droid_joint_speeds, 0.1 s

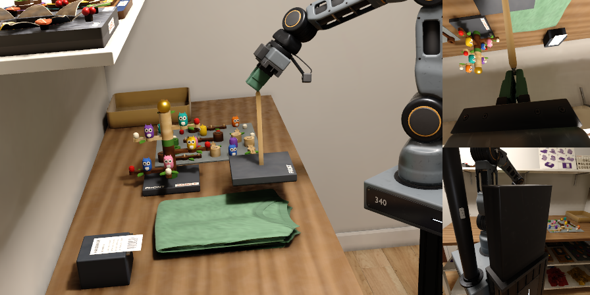R joints 66 -7 119 40 37 -61, 299 -364 1166, 58 -35 -74, 52 86 0, 5. Torso joints 523. Base. Camera 1385 857 1594, -58 -74 -34, -77 64 -8

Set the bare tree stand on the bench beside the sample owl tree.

[0.68, 0.25, -0.09, 0.45, 0.37, -1.01, 1.00, 0.000, 0.000, 0.000, 0.00]
